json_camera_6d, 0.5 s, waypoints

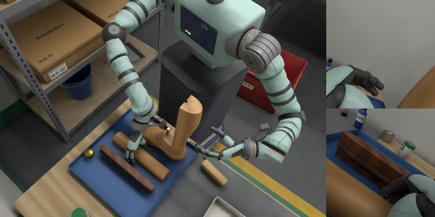R -92 177 970, 15 67 73, -62 63 -46, 48, tips 13 9 105, 18 69 105, 3 70 105. L 129 90 767, -79 -51 36, 62 -66 42, 62, tips 13 -2 105, 18 -77 105, 3 -77 105. Camera 934, 6 -54 -84
{"right": {"position": [-0.092, 0.177, 0.970], "rotation": [0.768, 0.387, -0.510, -0.623, 0.635, -0.457], "gripper": 0.048, "thumb": [0.013, 0.009, 0.105], "index": [0.018, 0.069, 0.105], "middle": [0.003, 0.070, 0.105]}, "left": {"position": [0.129, 0.090, 0.767], "rotation": [-0.025, -0.551, -0.834, 0.619, -0.664, 0.420], "gripper": 0.062, "thumb": [0.013, -0.002, 0.105], "index": [0.018, -0.077, 0.105], "middle": [0.003, -0.077, 0.105]}}

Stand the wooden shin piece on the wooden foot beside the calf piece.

{"right": {"position": [-0.067, 0.107, 0.891], "rotation": [0.379, 0.540, -0.751, -0.784, 0.619, 0.050], "gripper": 0.033, "thumb": [0.016, 0.048, 0.092], "index": [0.017, 0.043, 0.099], "middle": [0.003, 0.056, 0.102]}, "left": {"position": [0.129, 0.090, 0.767], "rotation": [-0.025, -0.551, -0.834, 0.619, -0.664, 0.420], "gripper": 0.062, "thumb": [0.012, -0.002, 0.104], "index": [0.018, -0.077, 0.105], "middle": [0.003, -0.076, 0.105]}}
